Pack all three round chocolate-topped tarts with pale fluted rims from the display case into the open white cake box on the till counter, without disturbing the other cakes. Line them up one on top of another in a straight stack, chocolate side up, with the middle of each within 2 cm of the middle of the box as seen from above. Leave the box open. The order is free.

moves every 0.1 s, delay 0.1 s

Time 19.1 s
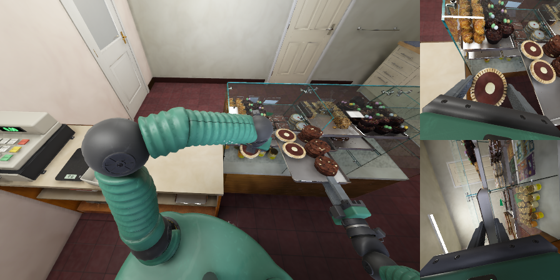C551 R622638308504513599500599487024e599560210 L544627343519588544594497465090e463544280 E525552

L442497513501485501500
L442497512501485501500
L441496511501485501500e513499466
L441496509501486501500e502500480
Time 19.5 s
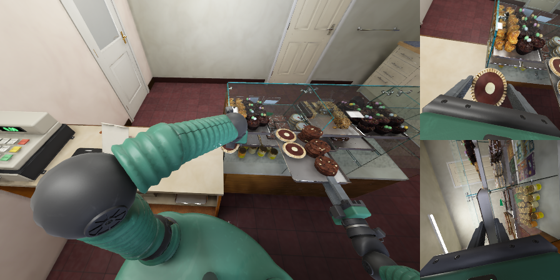C551 R622638309504513599500599487024e600560210 L518627351506587549599499489090e467541258 E525552

L440496509501486501500e495499488
L439497508501485501500e494500493
L439497507500485501500e494500496
L440497506500485501500e493500498
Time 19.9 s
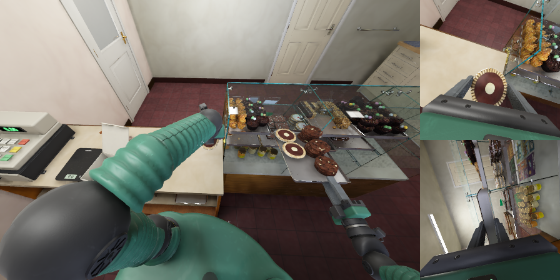C551 R622638309504513599500599487024e600560210 L496626354497587550600499507090e466541254 E525552

L440497506500485501500e492499501
L441498505500486501500e493499502
L440498504500486501500
L440497503500485501500
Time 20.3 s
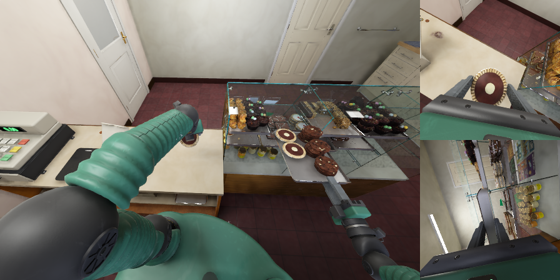C551 R622638309504513599500599487024e600560210 L472626357486587548596500528090e463541253 E525552

L440497502500485501500
L440497500500485500500
L440498499500485500500
L440497497500485501500
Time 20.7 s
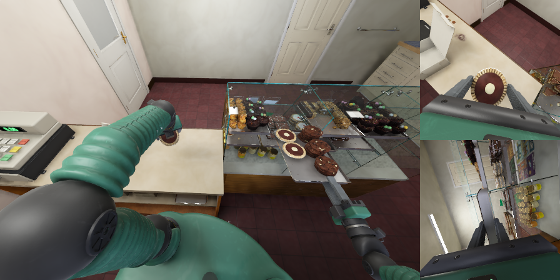C551 R622638308504513599500599487024e600560210 L448625358477587544588500548090e462541254 E525552

L440497495500486501500
L441497493500485501500
L441497492501485501500
L441498490501485501500
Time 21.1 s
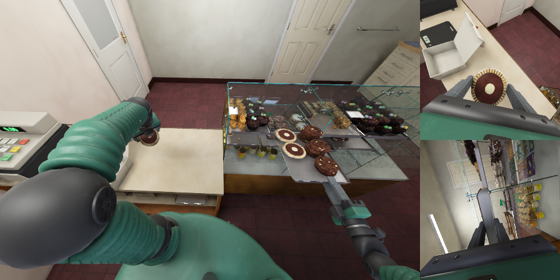C551 R622638308504513599500599487024e600560210 L424625357468587537576500565090e460541258 E525552

L441497489500485500500
L442497487500485500500
L442497486500485501500
L443498484500485501500
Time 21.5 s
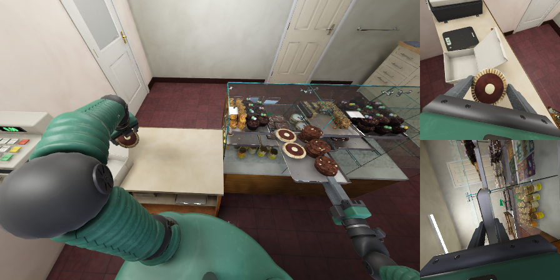C551 R622638308504513599500599487024e600560209 L400624353461587530560500580090e456541264 E525552

L443498484500486500500
L443498484500486500500
L444500483500485501500
L446508484501486501500e477507518
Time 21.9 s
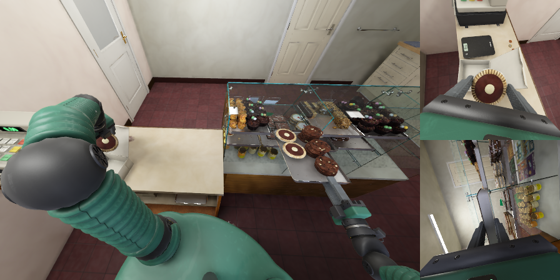C551 R623638308504513599500599487024e600560209 L374624346455587519539500592090e448543273 E525552

L451518485501487501500
L464533488500490501500
L478545493500494501500
R499496498503499499500 L491551497e483511517
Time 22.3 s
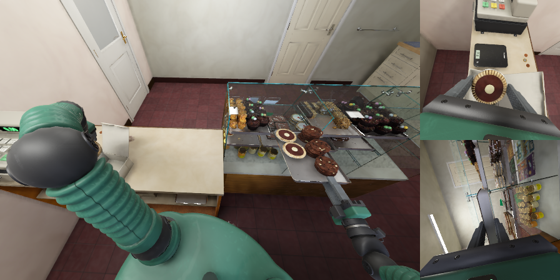C551 R623638308504513599500599487024e600560210 L358632341452587512524500597089e441546279 E525552

L499550499e485510515
L502543499e489510515
L502534499e493509515
L501523499e496507512
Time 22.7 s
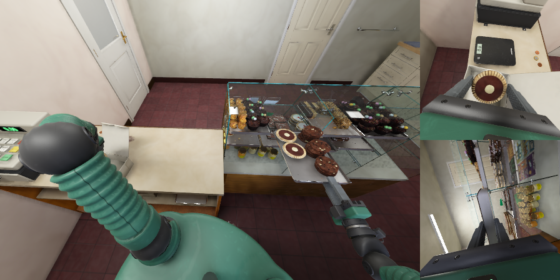C551 R623638308504512599500599488024e601561209 L356652340451587510522500598090e435550286 E525552

L501514499
L500506498
hold
L500498498
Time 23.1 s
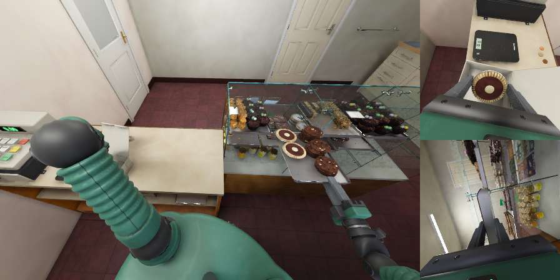C551 R623638308504512599500599488024e601561209 L356660340451586511522500598090e433552289 E525552

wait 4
L500499499
hold
L500499498
hold
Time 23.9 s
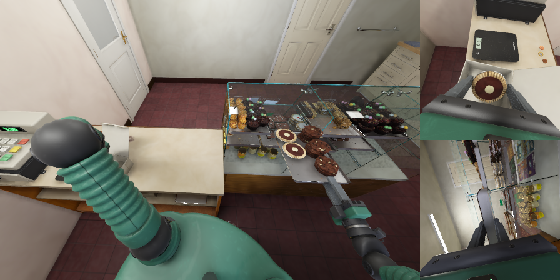C551 R623638308504512599500599488024e600561209 L357660340451586511522500598089e433552289 E525552

hold
L499502498499500496500
L499507497498500492500
R498495498 L498512496497500487500e472510494
L499515497497500484500e464515492
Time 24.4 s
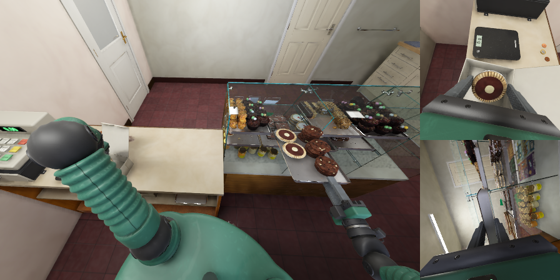C551 R623638308504512599500599488024e600561209 L357662340456589509522501598089e430553289 E525552

L499516497497500482500e461519492
L499517496497500482500e461524494
L499517496497500482500e462527495
L500517497497500482500e463532497
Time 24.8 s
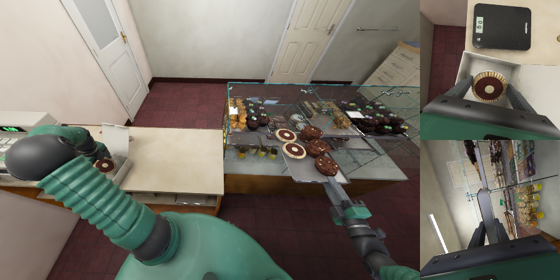C551 R623638308504512599500599488024e600560209 L357670339482598504522501598090e411564285 E525552

L500516497496500482500e464536498
L500516496496500482500e467540500
L500516496497500482500e470544502
L501516496497500483500e474547505
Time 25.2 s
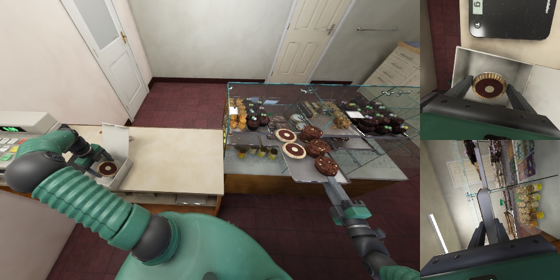C551 R623638308504512599500599488025e601561209 L357677338508600498522500598090e397581285 E525552

L501513497497500486500e482542507
L501509497498500490500e489532507
L500504497499500495500
R500496498
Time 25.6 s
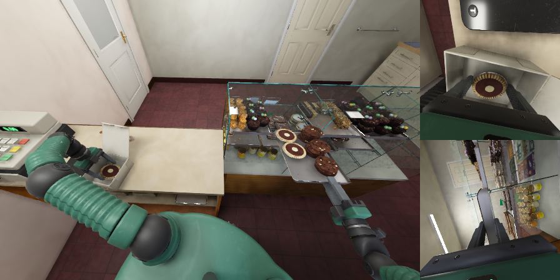C551 R623638308504512599500599488025e601560209 L358683338527596494522500598090e392594287 E525552

hold
hold
hold
hold
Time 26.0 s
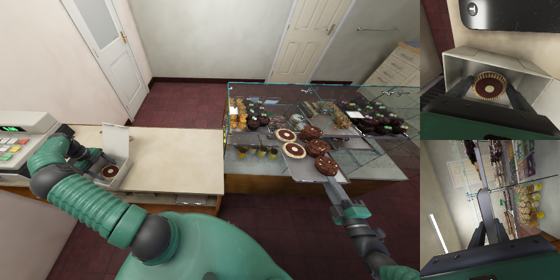C551 R623638308504512599500599488025e601560209 L358683337527596494522500598089e392594288 E525552

L501498498
hold
hold
hold
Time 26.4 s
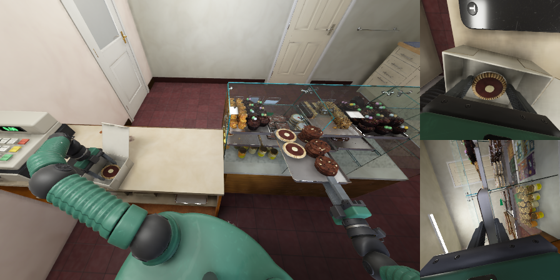C551 R623638308504512599500599488025e601560209 L358683337527596494522500598089e392594287 E525552

L500499499500500499500
L499501499500500498500
L499502499e496510500
L499502499500500499500e495511498
L499502498500499498500
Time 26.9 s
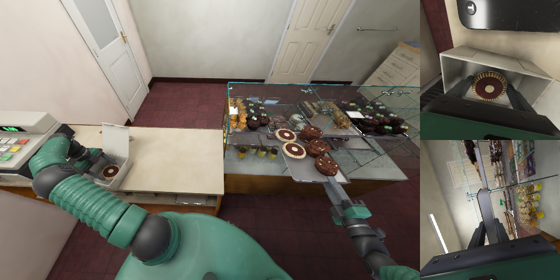C551 R623638308504512599500599488025e601561209 L358684338529596493522500598089e390598287 E525552

L499502498500499498520
L500503498
hold
hold
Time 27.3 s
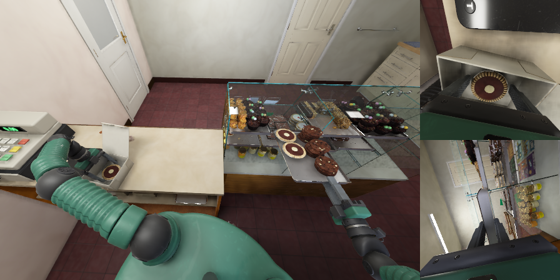C551 R623638308504512599500599488025e601561209 L358685338531595494521500598110e390600288 E525552

hold
hold
Le497504498
Le495507494
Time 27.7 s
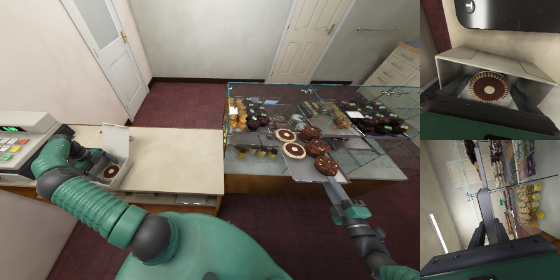C551 R623638308504512599500599488025e601560209 L358685338530595493521500598110e390600288 E525552

L499498498500500500500e494511491
Le494513491
Le494514492
Le495513492
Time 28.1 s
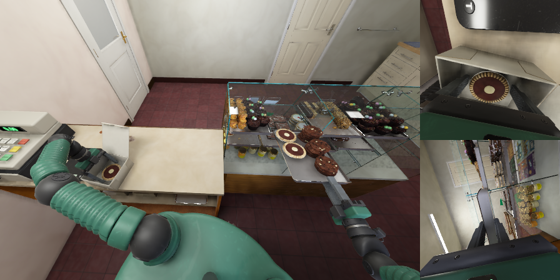C551 R623638308504512599500599488025e601560209 L358685338530595493522500598110e388604285 E525552

L500498498e495514493
L500492498e497507496
L500484498
L500472498
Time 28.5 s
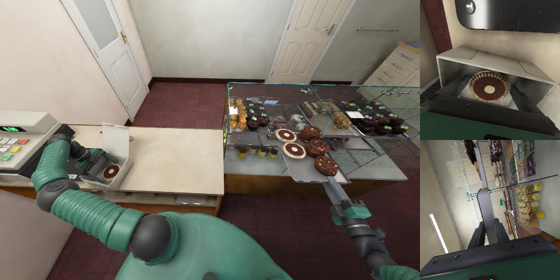C551 R623638308504512599500599488025e601561209 L358684338530595493521500598110e386609282 E525552

L500461498
L500454498
L501452498
L502450498
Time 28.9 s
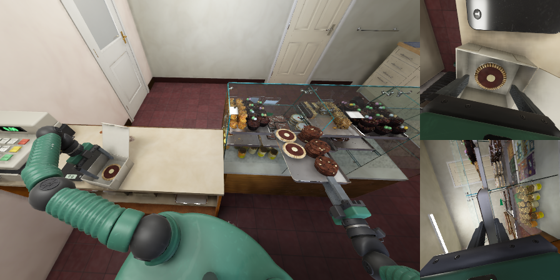C551 R623638308504512599500599488025e601561209 L358668338530595493521500598110e388600282 E525552

L503448497500500500500
L505446497500500501500
L507445496500501501500
L512445497501502502500
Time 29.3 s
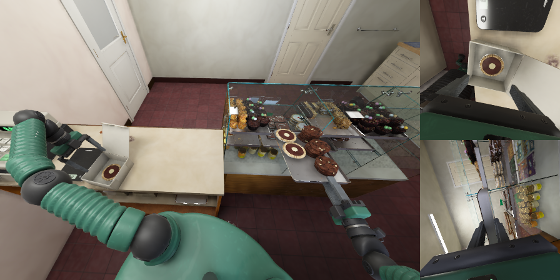C551 R623638308504512599500599488025e601561209 L359646338529596494521500598110e392590284 E525552

L518448500503503504500
L528457504505506508500
L537469507506509510500
L543483510507511511500
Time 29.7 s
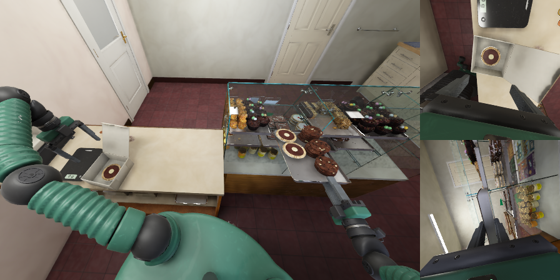C551 R623638308504512599500599488025e601561209 L367628339522598496526498596110e395580279 E525552

L544494512508512512500e513474469
L545499513509513512500e511481473
L544499513509513512500e512484478
L544499514509512512500e514483484
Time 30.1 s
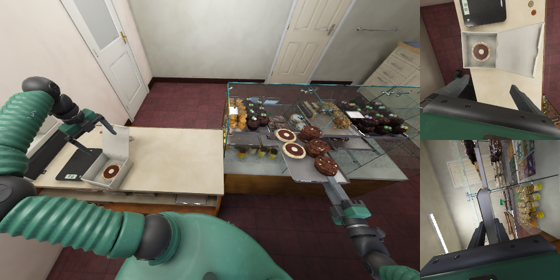C551 R623638309504512599500599488025e601561209 L385624344503600504543495590110e401568266 E525552

L545499514509512512500
L547498513509513511500
L549498512509514510500
L551498511508514510500
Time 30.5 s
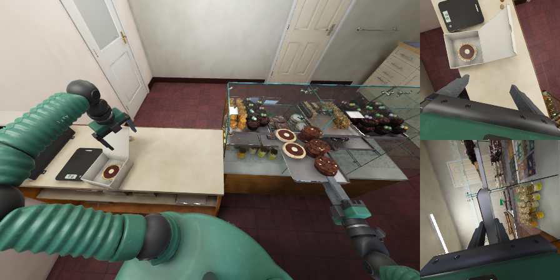C551 R623638309504512599500599488025e601561209 L404624351487598517560494580110e408560261 E525552

L553498510508514509500
L554498508507515508500e509494505
L554498506506515506500e502499510
L555498504505515505500e505498513
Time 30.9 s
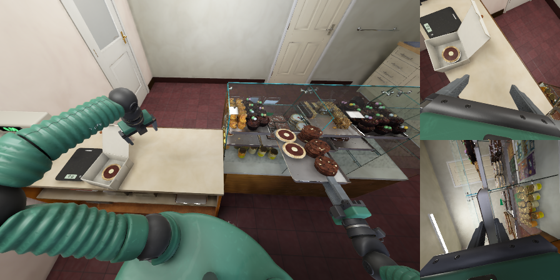C551 R622638309503512599500599488025e600561209 L429624356477592533578497563110e414555262 E525552

L555499502505515504500e512493512
L555499501504515504500
L556498499503515503500
L557498497502515501500
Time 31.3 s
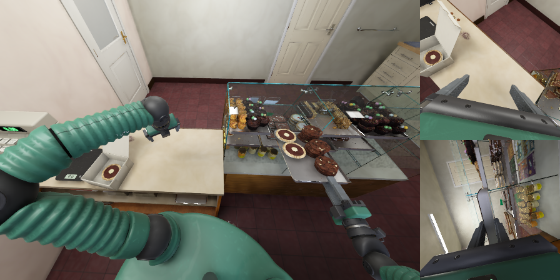C551 R623638308503512599500599488025e601561209 L450624358478588542588499547110e419552266 E525552

L556499495502515500500e519493513
L556499494501515500500e522492512
L556499493500515499500e524492512
L556499493500515499500
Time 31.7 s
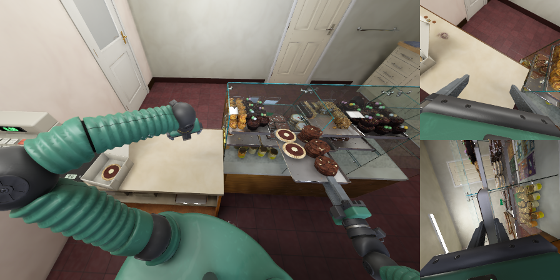C551 R623638308503512599500599488025e600561209 L475624356486587548596501527110e428549272 E525552

L556498493500515499500
L556498492500515499500
L556498493500514498500e533494506
L556498493500514498500
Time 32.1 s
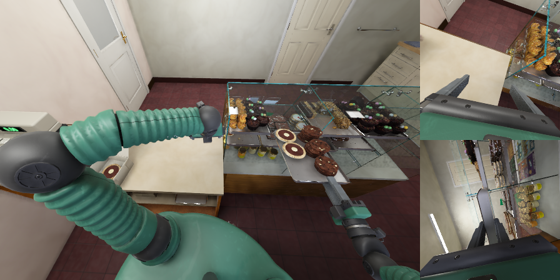C551 R622638308503512599500599488025e600561209 L502625353498587550600501503110e443545277 E525552

L556498494500515498500
L556497494500515498500
L556497495500515498500
L556497495500515498500
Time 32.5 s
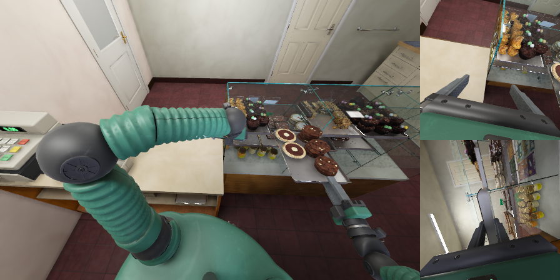C551 R622638308503512599500599488025e600561209 L524624352508587549599499485110e452544280 E525552

L556498495499515498500
L556498496499514498500
L556498496499514498500
L556498496500514498500
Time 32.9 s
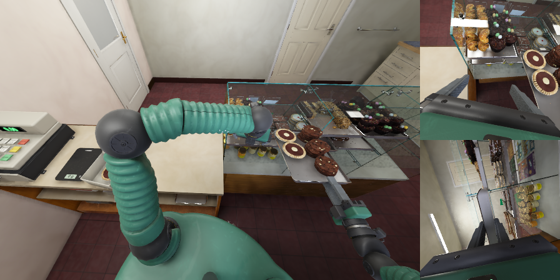C551 R622638308503512599500599488025e600560209 L552624349520588544593497462110e465552298 E525552

L556498497500515498500
L556498497499515497500
L556498497499514497500
L556497497499514497500
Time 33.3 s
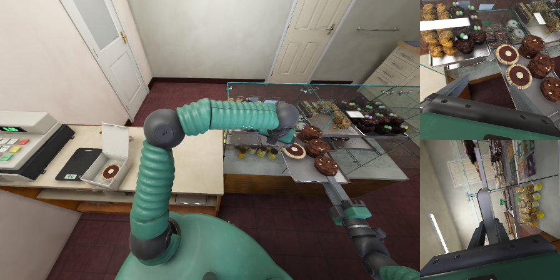C551 R622638308503512599500599488025e599560209 L573624348529588538584495446110e476560306 E525552

L555498497500514498500
L547505498500512498500
L538513498500509498500
L522516500500505498500
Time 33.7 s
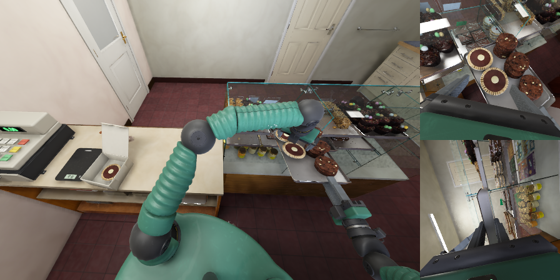C551 R622638308503512599500599488025e599560209 L599625346538588529571492430110e497575309 E525552

L508515501
L500509501
hold
hold
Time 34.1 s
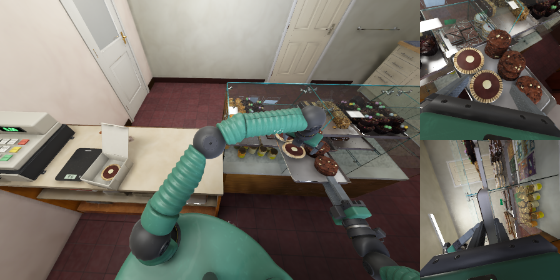C551 R622638308503512599500599488025e599560209 L603631346540587527568491428110e499578310 E525552

hold
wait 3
L496497500
L495497500
hold
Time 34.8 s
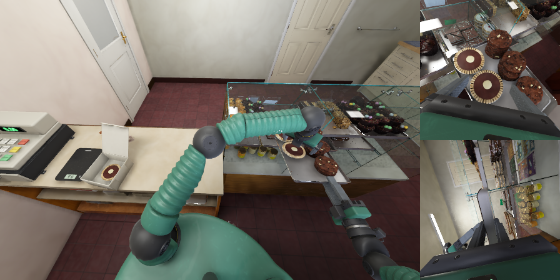C551 R622638308503512599500599488025e599560209 L603631347540587528568491428110e499578310 E525552

hold
L497499499
L498503500
L499508501500498500500
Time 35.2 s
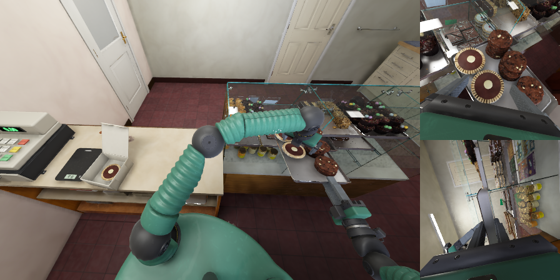C551 R622638308503512599500599488025e599560209 L603632347540587528568491428110e498578311 E525552

L500513502500496500500
L501516502500496500500
L501516500
L499514498
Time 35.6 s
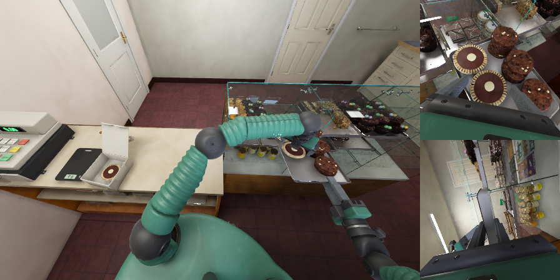C551 R622638308503512599500599488025e599560209 L604638348539587529572491431110e500580311 E525552

L498511497
L498508496
hold
L498499498
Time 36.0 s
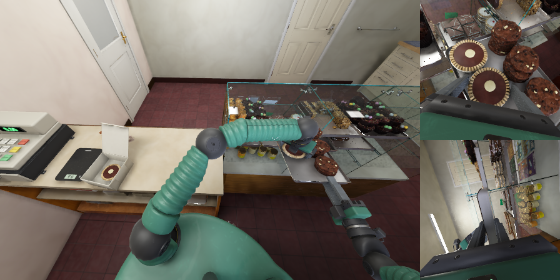C551 R622638308503512599500599488025e599560209 L605643348539587529572491431110e500582312 E525552

hold
L498498498500500500479
hold
hold
hold
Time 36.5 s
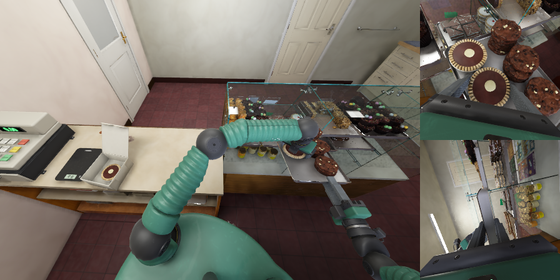C551 R622638308503512599500599488025e599560209 L605643348539587529572492431101e501582311 E525552

L497498499
hold
hold
hold
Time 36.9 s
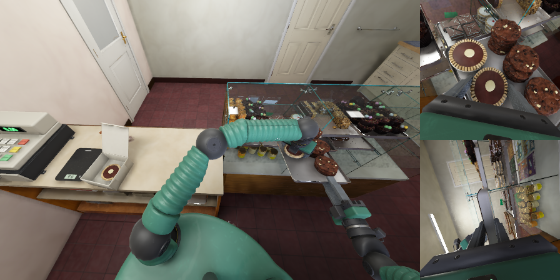C551 R622638308503512599500599488025e599560209 L605643348539587529572492431091e501582312 E525552

hold
L497494499
L497490500
L498484500
L497480499
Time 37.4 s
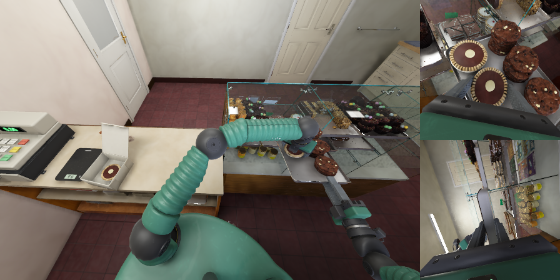C551 R622638308503512599500599488025e599560209 L604642348538588529572492431089e501582311 E525552

L496477498
L495477499
L495481498
L496487498
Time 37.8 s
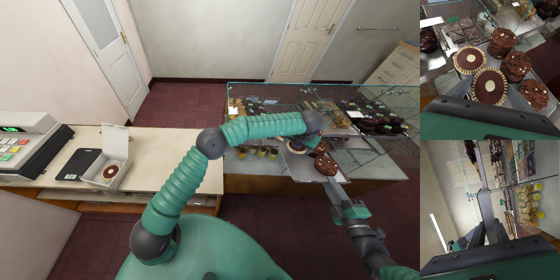C551 R622638308503512599500599488025e599560209 L604633348539587529572492431089e501579310 E525552

L496493498
hold
L497497499
hold
